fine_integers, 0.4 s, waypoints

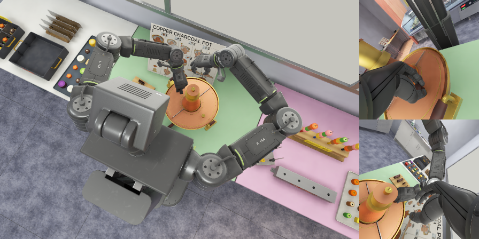R 468 -24 377, 3 3 -100, -9 100 3, 30, tips 13 18 105, 20 61 105, 6 60 105, -9 34 55, -18 33 50. L 427 65 188, 0 -1 -100, 75 66 0, 10, tips 12 -27 103, 19 -44 102, 5 -55 105, -9 -36 47, -18 -35 43. Base. Camera 24 -140 1228, 24 12 -96, 43 -90 0
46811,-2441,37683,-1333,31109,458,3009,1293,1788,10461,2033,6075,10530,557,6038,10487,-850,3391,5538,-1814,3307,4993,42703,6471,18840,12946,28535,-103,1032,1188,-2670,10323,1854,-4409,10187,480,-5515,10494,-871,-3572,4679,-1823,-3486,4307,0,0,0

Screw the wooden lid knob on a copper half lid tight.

46847,-2483,37664,-1335,31111,474,3034,1312,1709,10461,2031,6082,10528,559,6045,10484,-852,3395,5594,-1796,3308,4996,43346,5590,19039,10681,29498,-120,1672,1230,-2380,10370,1938,-4978,10359,479,-5758,10502,-899,-3508,4706,-1787,-3487,4320,-1,-6,0
